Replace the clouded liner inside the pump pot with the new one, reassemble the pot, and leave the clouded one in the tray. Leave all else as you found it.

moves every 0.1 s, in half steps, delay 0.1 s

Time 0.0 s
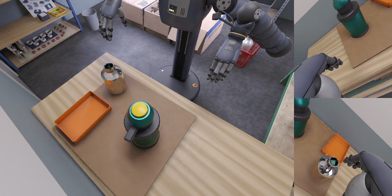C557 R460600403500600500444500417096t515488623i521606624m504606625r487607622l472604602e421574481 L567625363500600500556500583096t515512623i521394624m504394625r487393622l472396602e646624392

hold
R500494500 L500494500
R500482500e500482500 L500482500e500482500
R500466500e500464500 L500466500e501466502
R501452502e500454500 L501454502e500454500
R501446502e502454499 L501446502e501448496
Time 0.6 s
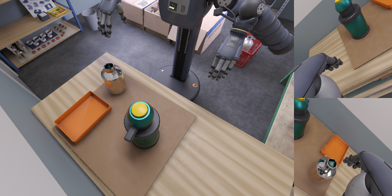C557 R460594403500600500444500417096t515488623i521606624m504606625r487607622l472604602e421570481 L567620362500600500556500583096t515512623i521394624m504394625r487393622l472396602e646619392

R500450500e502456499 L500450500e501450496
R500460500e500460500 L499458498e499458498
R500464500e500462500 L500464500e498464501
R500464500e500462500 L500466500e499466502
R500472500e498466501 L501474502e500474506
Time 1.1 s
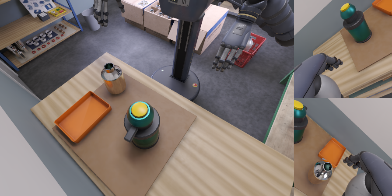C557 R460582403500600500444500417096t515488623i521606624m504606625r487607622l472604602e421558481 L568608363500600500556500583096t515512623i521394624m504394625r487393622l472396602e646607391

Re498482501 Le500488506
L500498500
hold
hold
hold
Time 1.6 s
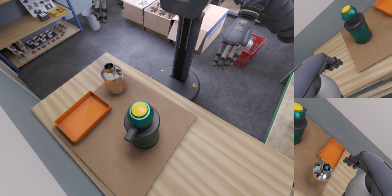C557 R460580403500600500444500417096t515488623i521606624m504606625r487607622l472604602e421554481 L568606363500600500556500583096t515512623i521394624m504394625r487393622l472396602e646604392

B501500502
B506500512
B515500529
B524501547
L500504492 B530502558
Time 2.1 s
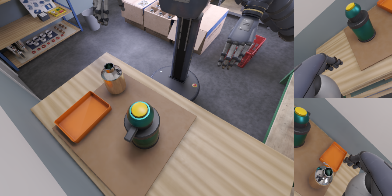C557 R463579396500600500448500414096t515488623i521606624m504606625r487607622l472604602e419554473 L572605361500600500552500586096t515512623i521394624m504394625r487393622l472396602e649604393

R502502491 B532502559
R504500497 L504500499 B529501552
B522501540
L499496506 B512500524
R498496508
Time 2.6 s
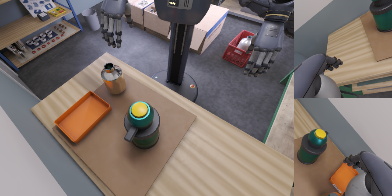C557 R475580365500600501466501406096t515488623i521606624m504606625r487607622l472604602e418554434 L590606353500600500535500594096t515512623i521394624m504394625r487393622l472396602e658604401

R496496508 L496496506
L498498504
hold
hold
R502502498 L500500498
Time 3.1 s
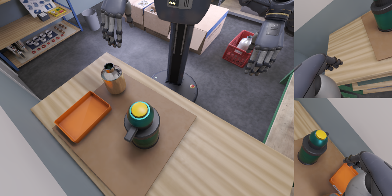C557 R475580366500600500466500406096t515488623i521606624m504606625r487607622l472604602e418554432 L590605353500600500534500594096t515512623i521394624m504394625r487393622l472396602e659604401

hold
hold
hold
hold
E491500
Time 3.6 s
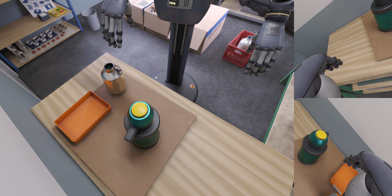C557 R475580366500600500466500406096t515488623i521606624m504606625r487607622l472604602e418554432 L590605353500600500534500594096t515512623i521394624m504394625r487393622l472396602e659603401

E467501
E435503
E409504
E402504
E416503
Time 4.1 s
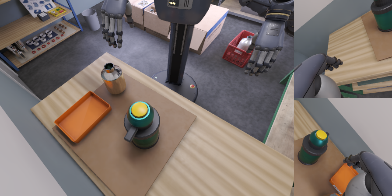C557 R475580366500600500466500406096t515488623i521606624m504606625r487607622l472604602e418554432 L590605353500600500534500594096t515512623i521394624m504394625r487393622l472396602e659603401

E447502
hold
hold
hold
hold
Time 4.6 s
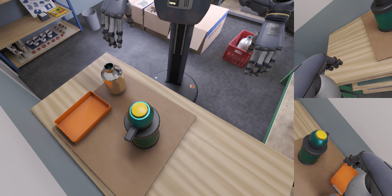C557 R475580366500600500466500406096t515488623i521606624m504606625r487607622l472604602e418554432 L590605353500600500534500594096t515512623i521394624m504394625r487393622l472396602e659603401

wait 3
L499500498
L496500493501502502500
L492500484503502505500e491504489
L488500477504504507500e484508482
L483500468504506507500e483508477
L478500462505506508500e481506474
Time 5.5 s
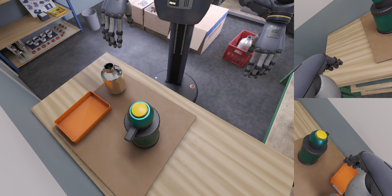C557 R475580366500600500466500406096t515488623i521606624m504606625r487607622l472604602e418554432 L588605350497600502536499593096t515512623i521394624m504394625r487393622l472396602e658604399

L472500456505508511500e476506470
L468500452505510511500e473504465
L462498446506510510500e472498459
L458496441505512508500e467494455
L455496439503512508500e464490454
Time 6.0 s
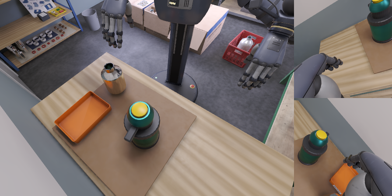C557 R475580366500600500466500406096t515488623i521606624m504606625r487607622l472604602e418554432 L580605338489599509544497590096t515512623i521394624m504394625r487393622l472396602e651605390

L452496438501512506500e463484452
L451494436500512504500e462476451
L451492436499512503500e460470452
L453488435497510499500e462464455
L456486438496508498500e464456457
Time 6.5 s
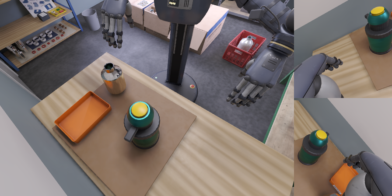C557 R475580366500600500466500406096t515488623i521606624m504606625r487607622l472604602e418554432 L568604323486598513553497585096t515512623i521394624m504394625r487393622l472396602e640599376

L462484439494508494500e467452462
L468480442491506494500e467452466
L477476444491504494500e471452473
L483476450490502492500e474452476
L488476454490500492500e477456482
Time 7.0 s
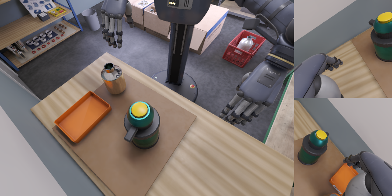C557 R475580366500600500466500406096t515488623i521606624m504606625r487607622l472604602e418554432 L557599305492599509560498580096t515512623i521394624m504394625r487393622l472396602e631587366

L493476459491500494500e482456486
L498478466491500494500e486460490
L502482473491500494500e487472491
L502486480495498496500e493482497
L503490489496498498500
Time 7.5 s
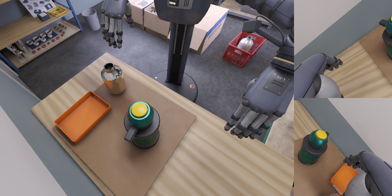C557 R475580366500600500466500406096t515488623i521606624m504606625r487607622l472604602e418554432 L556594294499600501560499580096t515512623i521394624m504394625r487393622l472396602e626576362

hold
L500498500
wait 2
Ri500501500
Rt500495498i500507497m500503498r500501499
Rt499487494i500516492m500511494r500507496l500503498
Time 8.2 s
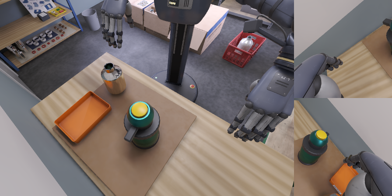C557 R475580366500600500466500406096t515488623i521606624m504606625r487607622l472604602e418554432 L556592292500600500559500581096t515512623i521394624m504394625r487393622l472396602e625574362

Rt498481488i500519488m500515490r500512493l500507495
Rt499482487i500518487m500520486r500519487l498515487
Rt498488489i500512489m500514488r500514490l498517484
Rt501494494i500506493m500508493r500508493
Rr500506495
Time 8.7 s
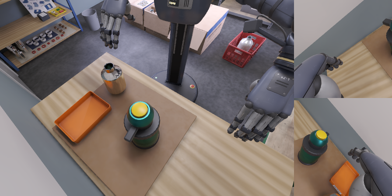C557 R475580366500600500466500406096t513465608i521629609m504629609r487626609l471618591e418554432 L556592292500600500559500581096t515512623i521394624m504394625r487393622l472396602e625574362

Rt502499499l498505494
Rl499504496
Rl499504496 Li501500500r500505501
Lm501500500r500528499l501515506
Li502500500m502500500r501560478l505546502
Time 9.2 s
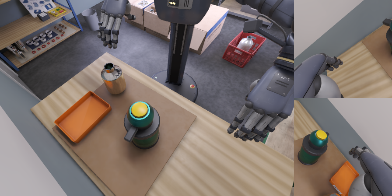C557 R475580366500600500466500406096t515464607i521630607m504630608r487631605l470624584e418554432 L556592292500600500559500581096t515512623i521394624m504394625r487394622l472396602e625574362

Lr502558452l507563477
Lr504533448l506546454
Lr502507467l503517460
Ll501500479
Lr500500498
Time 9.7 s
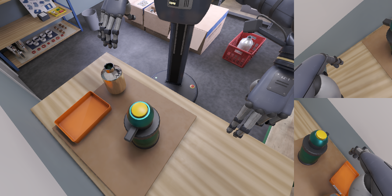C557 R475580366500600500466500406096t515464607i521630607m504630608r487631605l470624585e418554432 L556592292500600500559500581096t515512623i523394624m506394625r490460567l478461564e625574362

R502502492t500505505i500493506m500494506r500493506l502494507 Lt500494501i500510501m500507500r500500499l501500497
R506510472500504500500t500512510i500488510m500489510r500487510l502489511 L500498500t500488501i500514501m500512500l500500498
R510518449500508500500t500512509i500488510m500488510r500487510l502489510 Lt500492501i501506500m500512500
R517526428500510500500t500510506i500492506m500494504r500494504l501495504 Lt500494500i501504500m500505500
R518530416500512500500t500506503i500494503m500494503r500495503l500498502 L500502500t500498500i500501500
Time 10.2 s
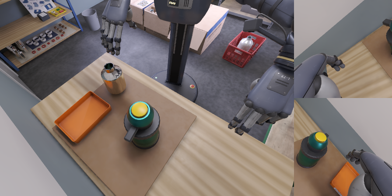C557 R477582358500600500462500407096t515475616i521618617m504619618r487618615l472613596e421555427 L556592292500600500559500581082t515502624i524405625m506406625r490460566l478461560e625574362

R518532408500512500500t500504502i500497502m500496502r500497502 L500502500t500493501i500505501m500501500r500500499l500500499
R519534406498514501500t500496498i500497501m500498501 Lt500498500i500501500m500501500r499500500l501500500
R519534406498514501500t500492495i500500501m500499501e560506446 Lt500495500i500502500m500503500r500500499l501500499
R520534407498514501500t500498499 Lt500501500i500499500m500501500r500500501l501500500
R521532405497514499500t500504502m500501500 Lt500501500i500499500m500501500
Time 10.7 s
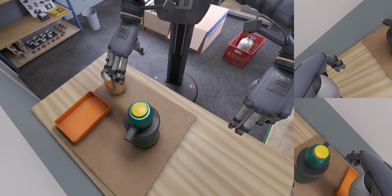C557 R482591333500600501451501413096t515474615i521614620m504615620r487615617l472612597e435558412 L556592292500600500559500581073t515496625i524409626m506408625r490460565l479461559e625575362

R520534407497512499500t500507503i500497501m500499500 Ll500500501
R519532410498512501500t500501501i500499500
R516528419498512501500t500500501m500499500
R514520435498510501500t500500501
R510514456497506499500t500501500
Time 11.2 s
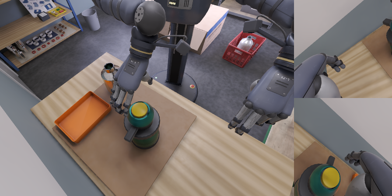C557 R487599312500600501442501418096t515478618i521613620m504614620r487615617l472612597e457562399 L556592292500600500559500581075t515498625i524408626m506408625r490460566l479461560e625575362

R503508479t500501500
hold
R498498501
hold
hold
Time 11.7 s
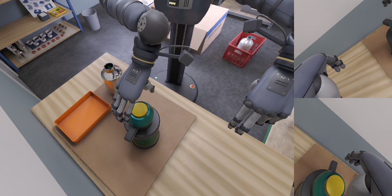C557 R488601306500600500440500420096t515480619i521614620m504614620r487615617l472612597e464563397 L556592292500600500559500581075t515498625i524408626m506408625r490460566l479461560e625575362

R500516500
R500536500
R499552503e493520497
R499556503t500505503i500495503m500497503r500496502l500491506e491518501
R499550503501500502500t500512506i500488506m500489505r500488505l500485509e496522500
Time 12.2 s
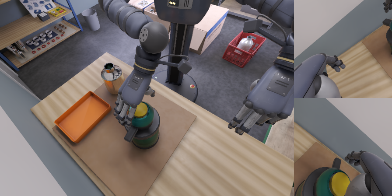C557 R488609306500600500440500420096t515480619i521613620m504614620r487615617l472612597e463566397 L556592292500600500559500581075t515498625i524408626m506408625r490460566l479461560e625574362

R501540502t500512505i500487505m500488504
R503530501t500511503i500487503m500488502r500490502
R500522500t500509501i500490500m500489500r500489500
R500512500t500496498i500494500m500487500r500488500
R500510500t500503501i500496501m500498501r500495500l501498501
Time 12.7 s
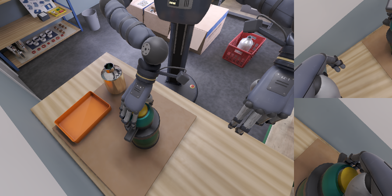C557 R488618306499600500440500420092t515492623i521598625m504599625r488597621l472597606e462571396 L556592292500600500559500581075t515498625i524408626m506408625r490460566l479461560e625574362

R501518502500500500500t500525503i499487502m500495501r500496501
R502526503t501547501i499478502m500491501r500498500
R501532502t502551498i499474501m500487500r500494500
R500540500502498499500t502552498i499469499m501480499r501493500l500498501
R497540499502488499500t502553498i499467499r501492501l500495502
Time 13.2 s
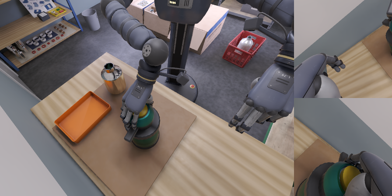C557 R488619306499600498440498420088t515495624i521598625m503599625r487595621l473595607e462572396 L557591293500600499559501581075t515498625i524408626m506408625r490460566l479461560e625574362

R498540501504472500500r501492501
R501540502504452500500r501492501
R501540502503436501500e448516518
R501540502503430501500
R499540503504428500500
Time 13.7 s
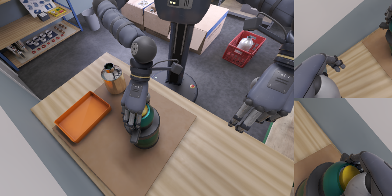C557 R488619307500600498467498405089t519494625i520597625m503598625r487594621l473590609e454573399 L556592293500600499559501581075t515498625i524408626m506408625r490460566l479461560e625575362

R499540503504426500500
R499542503503428501500
R498542504503428501500
R497540502504430502500
R497542502506442501500
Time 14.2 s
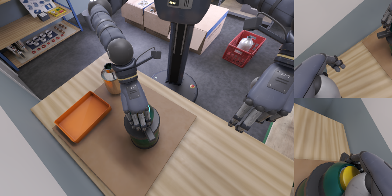C557 R489619308500600498532498405089t516494625i521597625m503598625r487594622l473590609e447577403 L556591293500600499559501581075t515498625i524408626m506408625r490460566l479461560e625575362

R497542502504456500500
R497542499504474500500
hold
hold
hold
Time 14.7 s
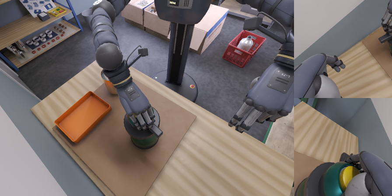C557 R488619308500600498561498421089t516494625i521597625m503598625r487594622l473590609e450580401 L557591293500600499559501581075t515498625i524408626m506408625r490460566l479461560e625575362

R497534499503500501500t500528503i500484501m501490500r501496500
R497524499t500501500i500500501m500500501r500500501
R497516499t500499499i500501500m500501500r500501500l500501499
R497506499t500498498i500502500m500503500r500503500l500503499
R497496499t500497498i500503500m500504500r500504500l500505498
R498484501t499492496i500509498m500513497r500509500l500509496e498484501
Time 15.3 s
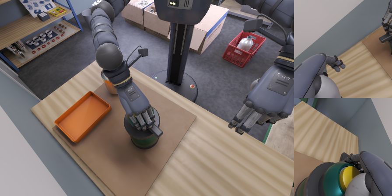C557 R488619308500600499561499421094t517491623i521599625m503600625r487596622l473591608e450580401 L556592292500600500559500581075t515498625i524408626m506408625r490460566l479461560e625575362

R500462500t500484493i499521490m501519492r501519494l500520488e500470500
R500442500498500501500t497478487i500526483m501524485r501527486l497529479
R495426496494504499500t499482488i500517487m501516488r501520487
R491420489488510496500i500510490m500511491
R483442480481516493500t501496495i500504496r500507494l499505495
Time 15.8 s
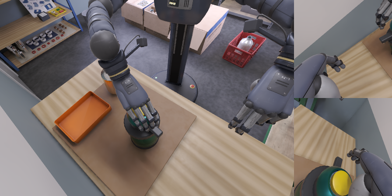C557 R488608307500600497560498420096t514467611i521626611m504626612r487624610l471619590e449573401 L556592292500600500559500581075t515498625i524408626m506408625r490460566l479461560e625575362

R476472473476520492500l499504495
R472488470473522491500t500499499
R472490470473524491500
R476490473473524491500
R478488472473522491500
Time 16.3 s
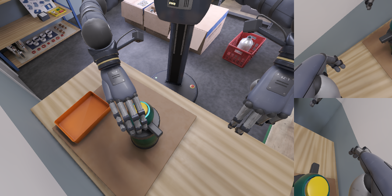C557 R482598299505597475543476413096t515464606i521630607m504631608r487631605l469625583e442573405 L556592292500600500559500580075t515498625i524408626m506408625r490460566l479461560e625575362

R475490471473522491500
R475492471473524491500
R475492471471524492500
R479490471471522492500e496520505
R479490471473522491500e503524501
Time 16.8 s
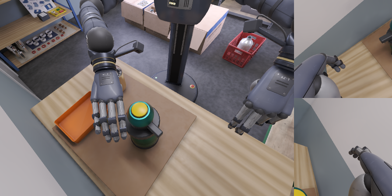C557 R475595290504587451521451416096t515464606i521630607m504631608r487631605l469625583e438577408 L556592292500600500559500581075t515498625i524408626m506408625r490460566l479461560e625575362

R479488471473522491500
R480492475476520492500
R483494480480516494500
R488496489488510496500
hold
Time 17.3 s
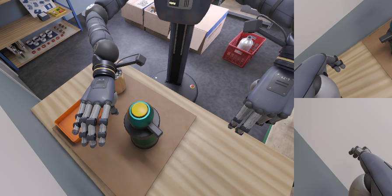C557 R470592283501574433503433426096t515464606i521630607m504631608r487631605l469625583e440586408 L556592292500600500559500581075t515498625i524408626m506408625r490460566l479461560e625575362

R500500500
hold
R502506496
R511530484
R526558470498502501500
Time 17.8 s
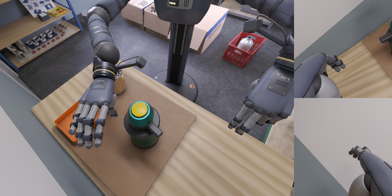C557 R469592282500572430500430428096t515464606i521630607m504631608r487631605l469625583e442588407 L556592292500600500559500581075t515498625i524408626m506408625r490460566l479461560e625575362

R542574457496502500500
R560576456496502500500
R577558468
R590536486498500501500e573518481
R589514506e539504490
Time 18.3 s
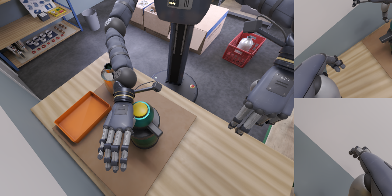C557 R482609272499571429499429429096t515464606i521630607m504631608r487631605l469625583e460597401 L556592292500600500559500581075t515498625i524408626m506408625r490460566l479461560e625575362

R580504526503500501500e506498499
R570500551504498500500e478508507
R562502572506498499500e461522520
R538504594509498499500
R509504605t501499499
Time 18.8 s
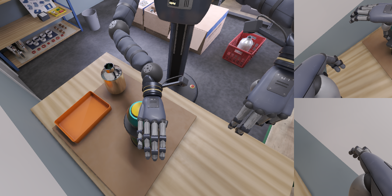C557 R503612282499572431500431428096t514464607i521630607m504631608r487631605l469625583e461600401 L556592292500600500559500581075t515498625i524408626m506408625r490460566l479461560e625575362

R472502602504498500500
R440500589
R413500564503500501500
R397500536503500501500t500499499
R392500501
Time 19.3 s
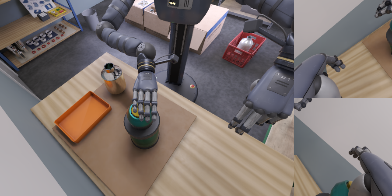C557 R497612305500574433501433426096t516464607i521630607m504631608r487631605l469625583e440607415 L556592292500600500559500581075t515498625i524408626m506408625r490460566l479461560e625575362

R397498470
R412498439500500500500
R433498415497500499500t498499499e518468468
R468498400496502500500e549468443
R503496395494502501500t498500500e577472431
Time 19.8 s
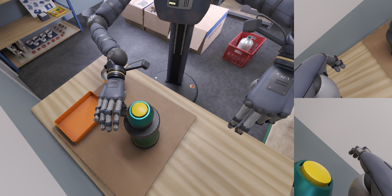C557 R470612296500574433500433426096t516463605i521630607m504631608r487631605l469625583e434601418 L556592292500600500559500581075t515498625i524408626m506408625r490460566l479461560e625575362

R541494404491502501500e599480429
R570494419491502501500t499501500e612486437
R595496448494502501500e607498452
R608498477t500501501e587508469
R610500509500500500500t501501501e550518490
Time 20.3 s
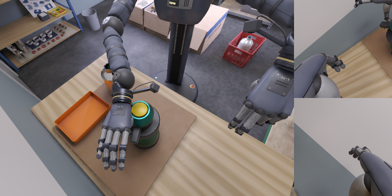C557 R481611273499571429500429429096t513463605i521630607m504631608r487631605l469625583e458596401 L556592292500600500559500581075t515498625i524408626m506408625r490460566l479461560e625574362

R602500538504500500500t502501501
R578502569506498499500
R554502591506498499500t503500500
R517504603507498500500e433534540
R486502606t502499499e419526548
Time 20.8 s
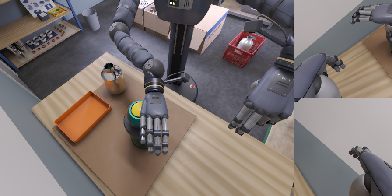C557 R504611282500573431500431427096t514465607i521630607m504631608r487631605l469625583e460604403 L556592292500600500559500581075t515498625i524408626m506408625r490460566l479461560e625575362

R450502593t500498499e417528556
R423502576e419524563
R401500545t499498499
R391500514503500501500
R395500479t498499499
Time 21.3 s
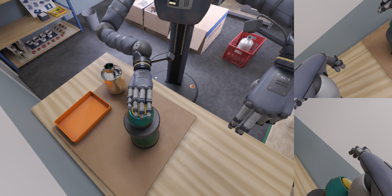C557 R494611306500574433501433426096t517464607i521630607m504631608r487631605l469625583e439610418 L556592292500600500559500581075t515498625i524408626m506408625r490460566l479461560e625574362

R407498450t498499499
R430498421497500499500t497499499
R456496403e536464452
R492496397494502501500t498500500e565466434
R526494399491502501500t498500500e589470428
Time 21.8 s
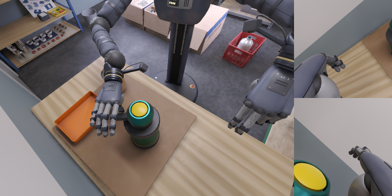C557 R469611292500574433500433426096t515463605i521630607m504631608r487631605l469625583e437602415 L556592292500600500559500581075t515498625i524408626m506408625r490460566l479461560e625574362

R563496416491502501500t498500500e603480435
R588496438t499500499
R607498468
R612498498t501500499e564508481
R602500531502500499500t502500499e519514500
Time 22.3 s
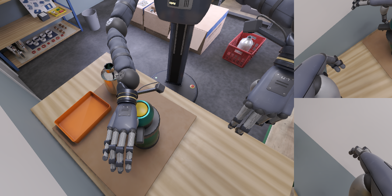C557 R485610272499571429500429429096t512463605i521630607m504631608r487631605l469625583e462597400 L556592292500600500559500581075t515498625i524408626m506408625r490460566l479461560e625574362

R586500559504500500500t503500499e487524513
R558504586507498500500t503500499e458536526
R530504601507498500500t503499499e440536535
R494502603506498499500t503498498e424532545
R464502598e422532553
